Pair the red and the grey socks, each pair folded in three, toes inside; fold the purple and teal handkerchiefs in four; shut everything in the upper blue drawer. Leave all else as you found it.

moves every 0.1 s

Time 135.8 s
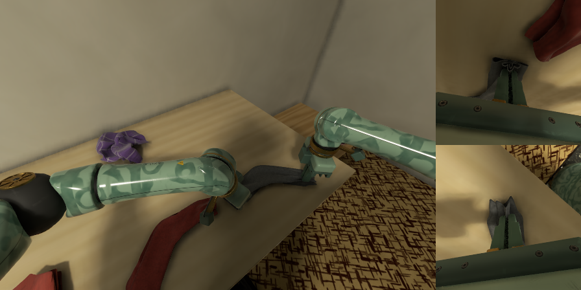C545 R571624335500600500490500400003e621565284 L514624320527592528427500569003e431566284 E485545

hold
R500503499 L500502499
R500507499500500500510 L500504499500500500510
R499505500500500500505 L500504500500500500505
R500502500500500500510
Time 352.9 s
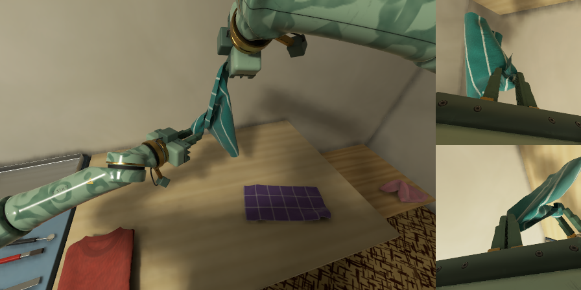C541 R509539362484563576502577436002e585517298 L486586358558521579419500559025e393581276 E500542

hold
L500500499500500500525
hold
hold
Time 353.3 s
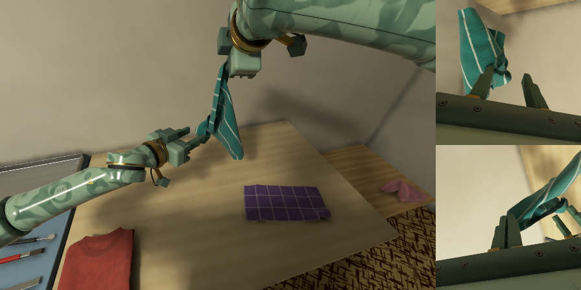C541 R509539362484563576502577436002e585517298 L486586358558521579419500559050e393581276 E500542

hold
L498499498
L493500491
L488501484
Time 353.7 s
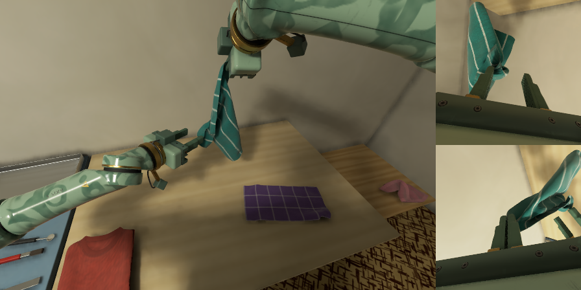C541 R509539362484563576502577436002e585517298 L483586355558521579419500559050e391581275 E500542

L485502480
R500499499 L484502479
L485502480
L485502480
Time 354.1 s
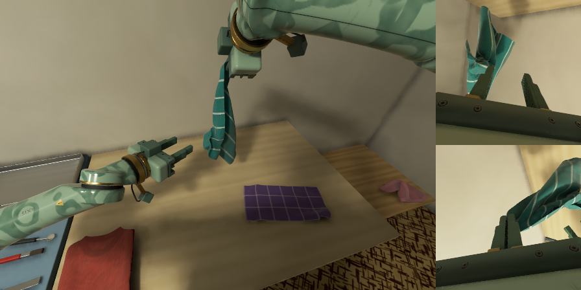C541 R509539362484563576502577436002e585517298 L476587347558521579419499559050e384580266 E500542

L485503480
L487502482
L492501489
hold
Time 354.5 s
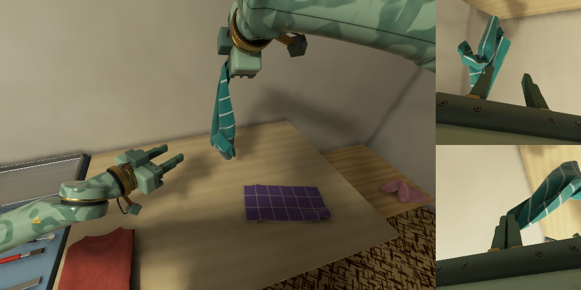C541 R509539362484563576502577436002e586517298 L472588341558521579419499559050e379579259 E500542

L500500499
hold
hold
hold
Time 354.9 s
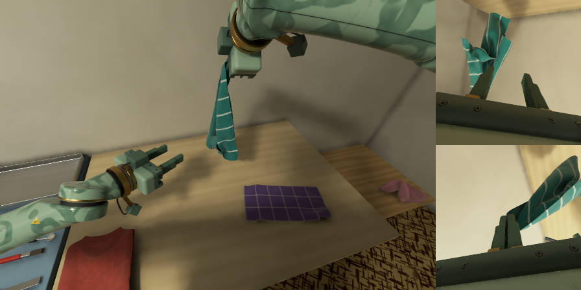C541 R509539362484563576502577436002e585517298 L472588340558521579419500559050e379579259 E500542

hold
hold
hold
hold
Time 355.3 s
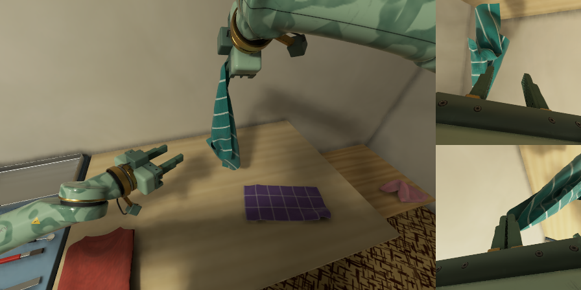C541 R509539362484563576502577436002e585517298 L472588340558521579419500559050e379579259 E500542

hold
hold
hold
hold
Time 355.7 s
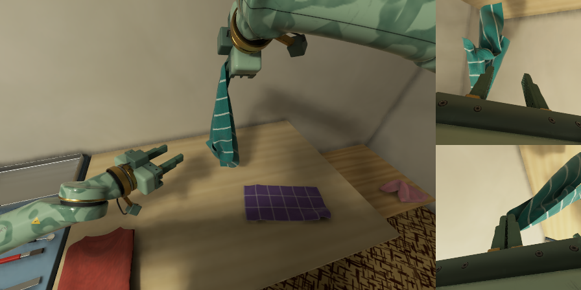C541 R509539362484563576502577436002e585517298 L472588341558521579419500559050e379579259 E500542

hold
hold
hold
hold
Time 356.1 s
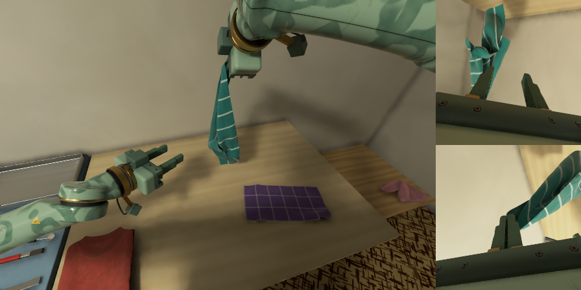C541 R509539362484563576502577436002e585517298 L472588340558521579419500559050e379579259 E500542

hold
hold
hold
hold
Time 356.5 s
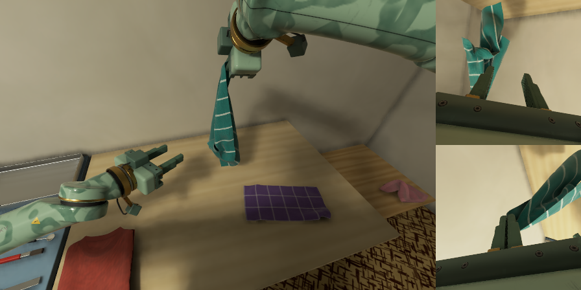C541 R509539362484563576502577436002e585517298 L472588340558521579419500559050e379579259 E500542

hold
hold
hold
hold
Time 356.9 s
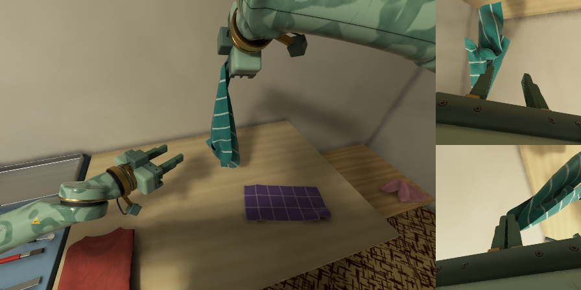C541 R509539362484563576502577436002e585517298 L472588340558521579419500559050e379579259 E500542

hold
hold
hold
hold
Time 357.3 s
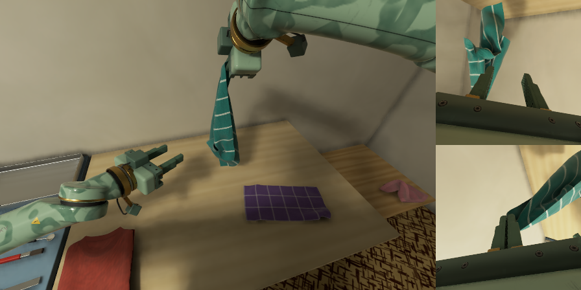C541 R509539362484563576502577436002e585517298 L472588340558521579419500559050e379579259 E500542

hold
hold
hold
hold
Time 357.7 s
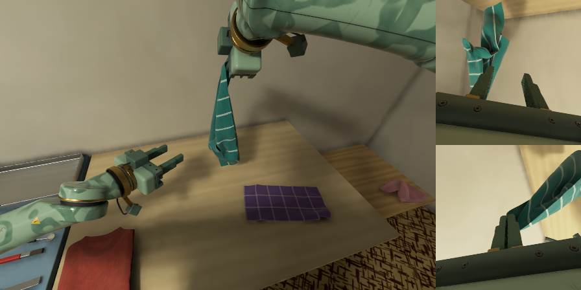C541 R509539362484563576502577436002e585517298 L472588340558521579419500559050e379579259 E500542

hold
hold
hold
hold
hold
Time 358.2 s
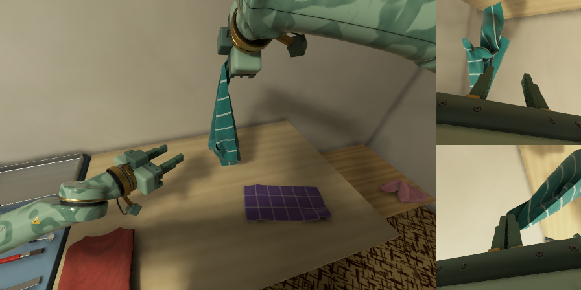C541 R509539362484563576502577436002e585517298 L472588340558521579419500559050e379579259 E500542

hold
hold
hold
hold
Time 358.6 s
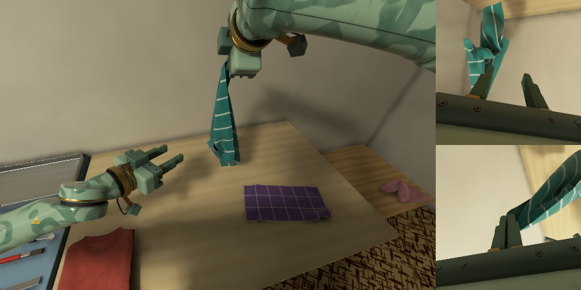C541 R509539362484563576502577436002e585517298 L472588340558521579419500559050e379579259 E500542

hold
R502499499500502500500 L505500495501498499500
R504499498500506500500 L509501490502496498496
R505499497500508500500 L511502487502496498500e509518496
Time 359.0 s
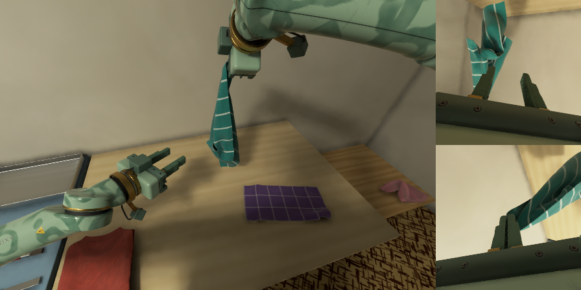C541 R510539361488563576498577436002e585516298 L474589338555519581417500556046e381583257 E500542

R505499497500509500500 L510501487502496499500e510516496
R506500498500510500500 L510501488503496499500e512518494
R507499497500511500500 L510501488503496499496
R508500497500512499500 L510502487502496499500
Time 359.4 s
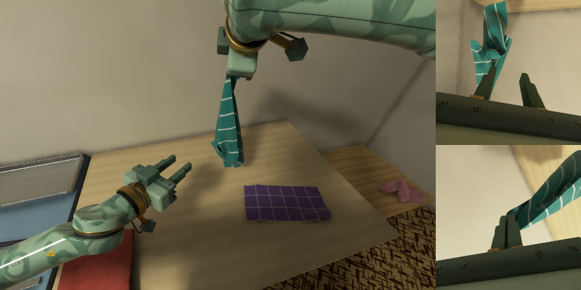C541 R513539360500563577488577437002e582512298 L478589332550515585414499551042e385590255 E500542

R508499497500513499500 L511501488502496498500
R509500497500514500500 L511501488502496498500
R510499496500515500500 L510501487502496499496
R509499496500516500500 L510502487503496499500
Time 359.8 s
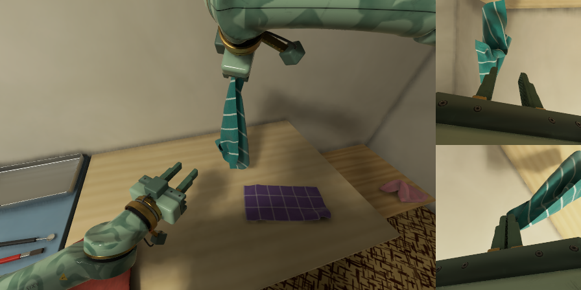C541 R517539359517563576475577441002e577507296 L483590327545511588411500546038e392599251 E500542

R510499496500517500500 L510502487503496499497
R510499496500517499500 L510501488502496499500
R511499496500518499500 L511501489502496498500
R511499495499518500500 L514502495503496499500
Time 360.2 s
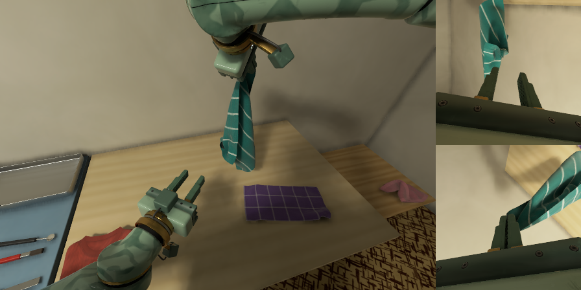C541 R521539357536563568461577450002e570501295 L488591322540507591408500540035e400606246 E500542

R511499495500518500500 L516503501503495499500e526515500
R511499496500518500500 L516503504503494499500e528514502
R511500496500518500500 L516503505503494500500e528513500
R510499496500518500500 L516503505503494500500e528511499
